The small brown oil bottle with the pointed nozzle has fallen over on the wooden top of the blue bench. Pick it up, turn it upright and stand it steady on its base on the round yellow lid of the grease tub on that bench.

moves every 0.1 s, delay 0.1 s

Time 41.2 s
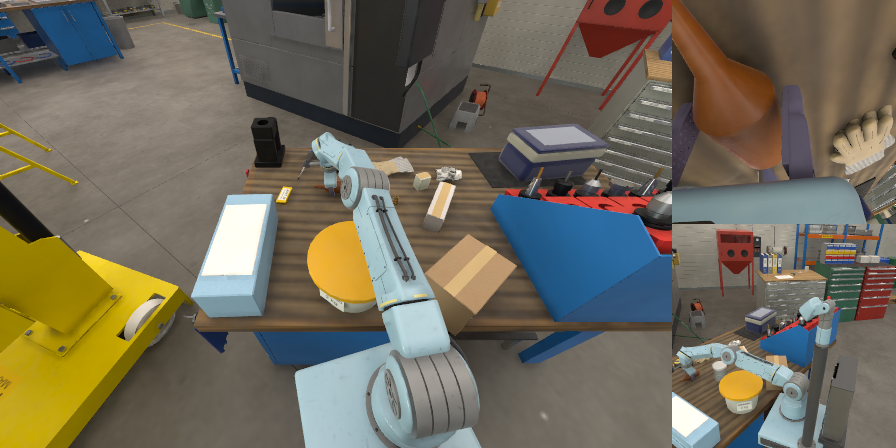C548 R499670461509594532499468595060e520603370 E484548

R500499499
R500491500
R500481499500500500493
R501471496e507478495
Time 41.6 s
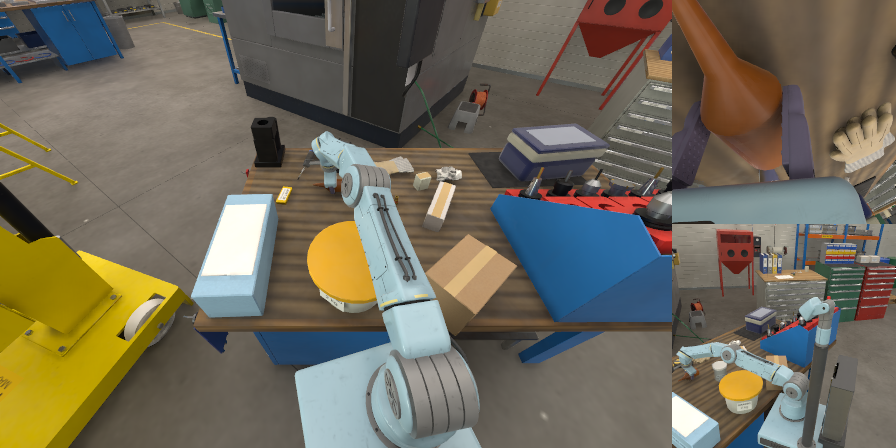C548 R499668461509594532499467595054e521601369 E484548

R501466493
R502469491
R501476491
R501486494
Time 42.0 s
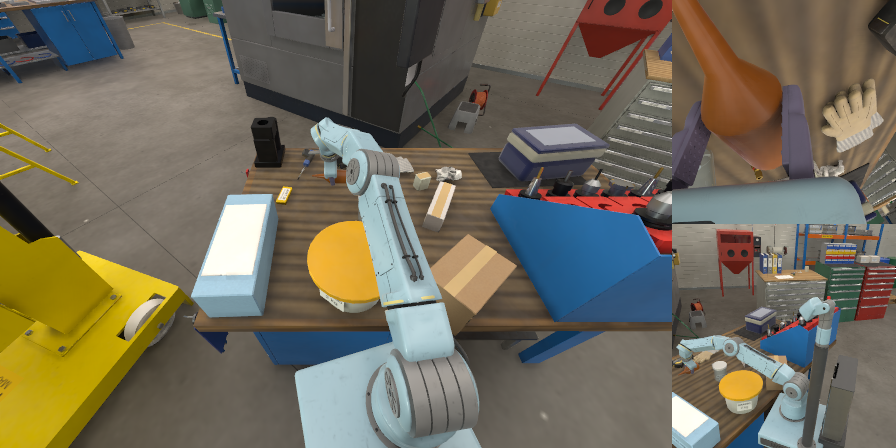C548 R500655458509594533499467594052e523590367 E484548

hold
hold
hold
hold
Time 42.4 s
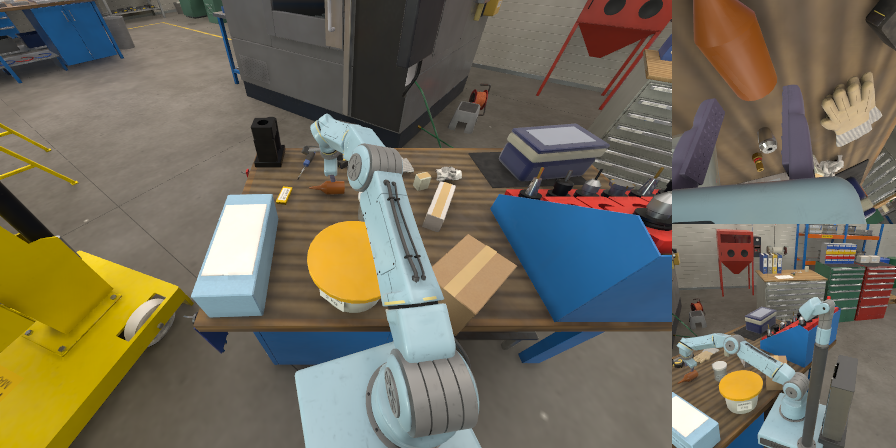C548 R500653457509594532499468595047e524586366 E484548

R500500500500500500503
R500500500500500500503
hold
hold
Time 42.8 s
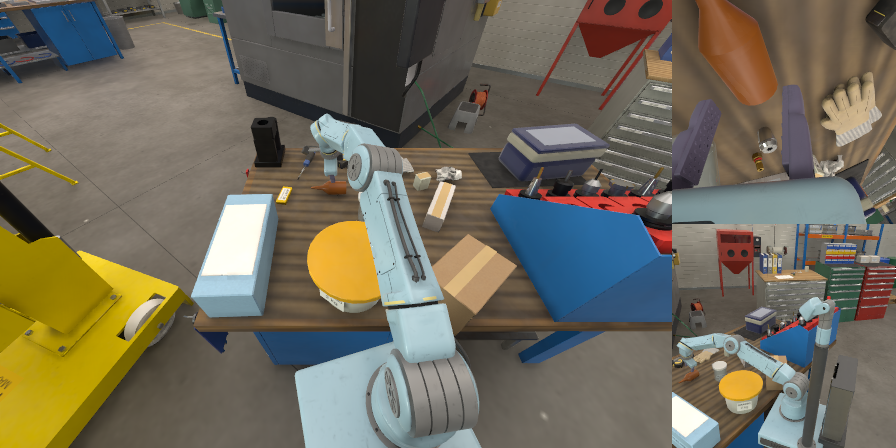C548 R500653457509594532499467595050e524586366 E484548

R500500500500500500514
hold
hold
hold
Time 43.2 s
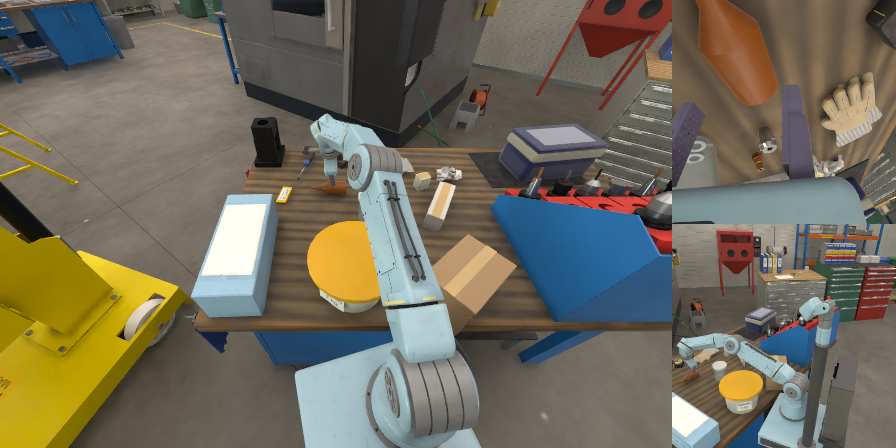C548 R500653457509594532499467595064e524586366 E484548

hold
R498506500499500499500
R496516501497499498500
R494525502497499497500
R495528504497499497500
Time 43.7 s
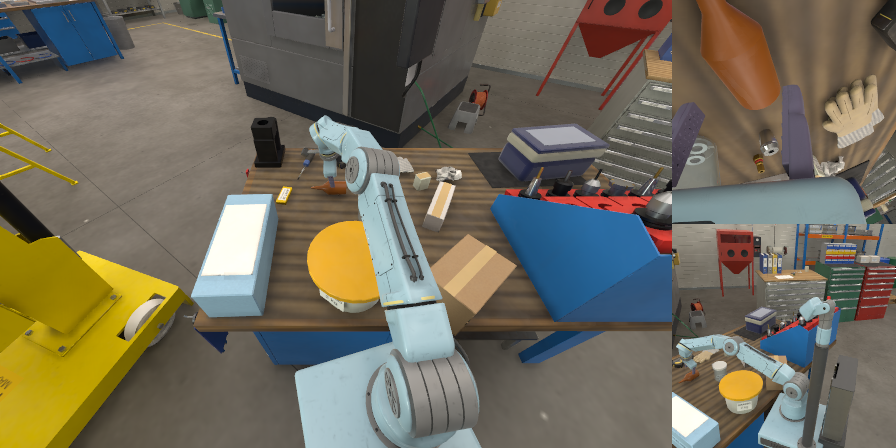C548 R499656457510595530498470595064e522590367 E484548

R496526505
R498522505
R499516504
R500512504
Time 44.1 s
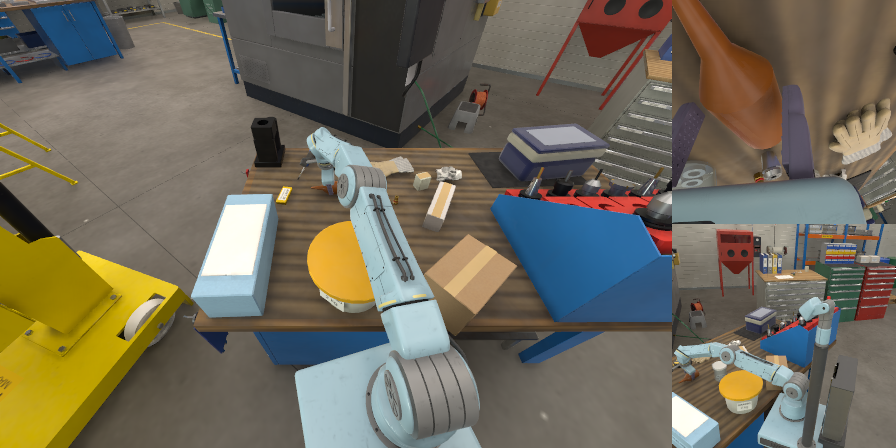C548 R497667459513595528497472596064e518602369 E484548

R500508502500500499500
hold
R500500500500500500500
hold
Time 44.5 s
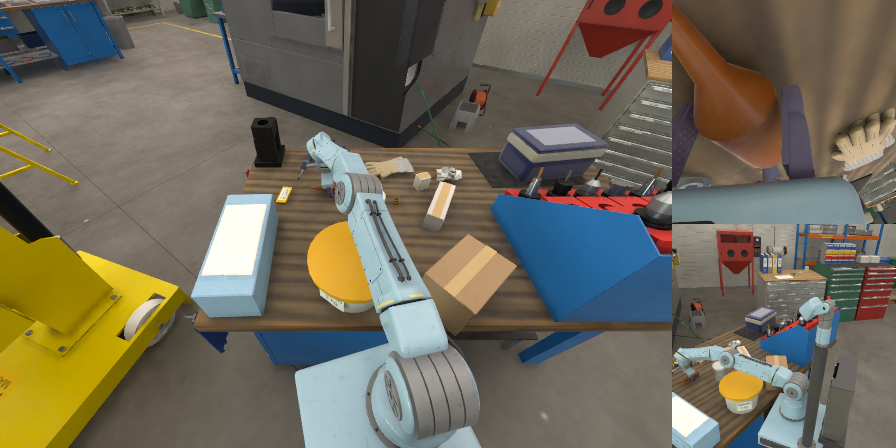C548 R497671460513595528497472596064e517607370 E484548

R500500500500500500484
R500501500
R500502499
R500503498
